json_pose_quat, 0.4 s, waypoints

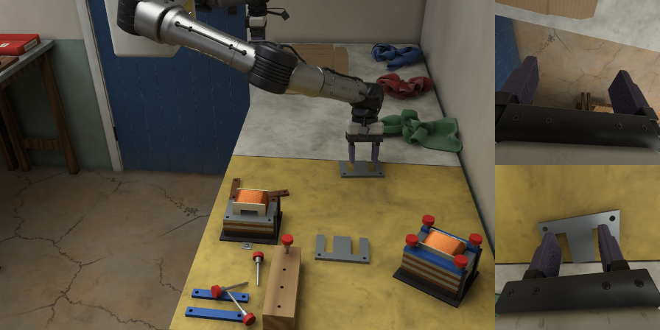R 620 -230 52, 2 -28 -96, -100 -8 0, 50. L 263 364 179, 0 0 -100, 0 -100 0, 94. Base. Camera 488 -1437 793, -13 83 -54, 99 13 -4
{"right": {"position": [0.620, -0.230, 0.052], "rotation": [0.099, 0.728, -0.670, 0.105], "gripper": 0.050}, "left": {"position": [0.263, 0.364, 0.179], "rotation": [0.000, 1.000, 0.000, 0.000], "gripper": 0.094}, "base": [0.000, 0.000, 0.000]}

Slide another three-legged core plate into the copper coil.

{"right": {"position": [0.619, -0.231, 0.019], "rotation": [0.098, 0.727, -0.671, 0.105]}, "left": {"position": [0.262, 0.364, 0.179]}}
